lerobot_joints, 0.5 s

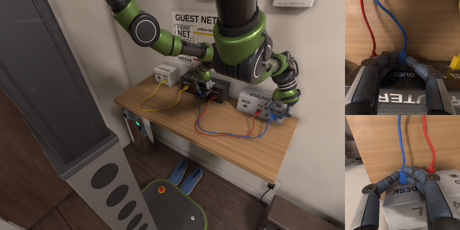R joints 2 19 54 -35 -73 -88, 545 -284 871, -6 12 -99, -9 99 12, 8, tips 0 -14 145, 12 9 146, -12 14 147. L joints -25 24 45 -33 -88 -58, 519 72 870, -3 -4 -100, 0 100 -4, 11, tips 0 14 145, 12 -14 146, -12 -14 146. Torso joints 843. Base. Camera -144 -389 1419, 51 56 -65, 68 -73 -9
{"right_j1.pos": 2.3, "right_j2.pos": 18.6, "right_j3.pos": 53.8, "right_j4.pos": -34.7, "right_j5.pos": -73.2, "right_j6.pos": -88.4, "right_grip.pos": 6, "right_thumb_x.pos": 0.0, "right_thumb_y.pos": -13.7, "right_thumb_z.pos": 144.8, "right_index_x.pos": 11.5, "right_index_y.pos": 9.2, "right_index_z.pos": 146.3, "right_middle_x.pos": -11.5, "right_middle_y.pos": 13.9, "right_middle_z.pos": 146.6, "left_j1.pos": -25.4, "left_j2.pos": 23.9, "left_j3.pos": 44.6, "left_j4.pos": -33.1, "left_j5.pos": -88.5, "left_j6.pos": -58.3, "left_grip.pos": 9, "left_thumb_x.pos": 0.0, "left_thumb_y.pos": 14.0, "left_thumb_z.pos": 144.8, "left_index_x.pos": 11.5, "left_index_y.pos": -14.3, "left_index_z.pos": 146.2, "left_middle_x.pos": -11.5, "left_middle_y.pos": -13.5, "left_middle_z.pos": 146.2, "t1.pos": 843.1, "forward.pos": 0.0, "left.pos": 0.0, "turn_left.pos": 0.0}

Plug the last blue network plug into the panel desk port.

{"right_j1.pos": 2.3, "right_j2.pos": 18.3, "right_j3.pos": 54.3, "right_j4.pos": -34.6, "right_j5.pos": -73.5, "right_j6.pos": -88.5, "right_grip.pos": 0, "right_thumb_x.pos": 0.0, "right_thumb_y.pos": -0.8, "right_thumb_z.pos": 139.6, "right_index_x.pos": 11.5, "right_index_y.pos": -1.4, "right_index_z.pos": 141.7, "right_middle_x.pos": -11.5, "right_middle_y.pos": 3.0, "right_middle_z.pos": 142.4, "left_j1.pos": -25.4, "left_j2.pos": 23.9, "left_j3.pos": 44.6, "left_j4.pos": -33.1, "left_j5.pos": -88.4, "left_j6.pos": -58.3, "left_grip.pos": 12, "left_thumb_x.pos": 0.0, "left_thumb_y.pos": 16.9, "left_thumb_z.pos": 144.9, "left_index_x.pos": 11.5, "left_index_y.pos": -16.7, "left_index_z.pos": 146.3, "left_middle_x.pos": -11.5, "left_middle_y.pos": -16.3, "left_middle_z.pos": 146.3, "t1.pos": 843.2, "forward.pos": -0.2, "left.pos": 0.0, "turn_left.pos": 0.0}
